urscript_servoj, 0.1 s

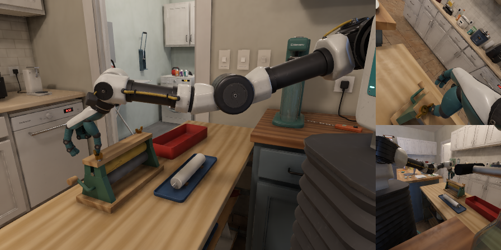R joints 66 -4 34 -7 -62 8, 740 -196 971, -1 0 -100, 100 -7 -1, 50, tips 12 11 124, 24 76 125, 7 76 125, -10 40 66, -21 39 59. Torso joints 371. Base. Camera 425 432 1243, 2 -96 -29, -100 -2 0
servoj([1.1497, -0.0696, 0.5952, -0.1149, -1.0850, 0.1378])
rq_move(122)
set_thumb([0.012, 0.011, 0.124])
set_index([0.024, 0.076, 0.125])
set_middle([0.007, 0.076, 0.125])
set_ring([-0.010, 0.040, 0.066])
set_little([-0.021, 0.039, 0.059])
set_torso([0.371])
set_base([0.000, 0.000, 0.0000])

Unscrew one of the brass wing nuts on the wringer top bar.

servoj([1.1697, -0.1131, 0.5472, -0.1600, -1.0552, 0.1837])
rq_move(140)
set_thumb([0.013, 0.018, 0.124])
set_middle([0.006, 0.076, 0.125])
set_base([0.000, 0.000, -0.0002])
